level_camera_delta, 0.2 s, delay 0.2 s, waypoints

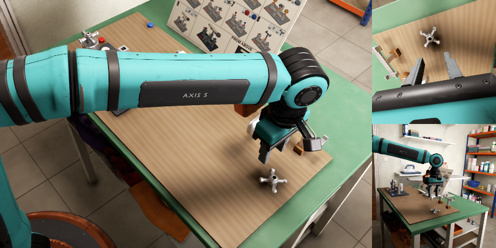R 194 666 464, -1 100 1, -78 0 -62, 43. Camera 790, 1 78 63, 100 -1 0

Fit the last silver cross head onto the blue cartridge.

R521551483500497499500
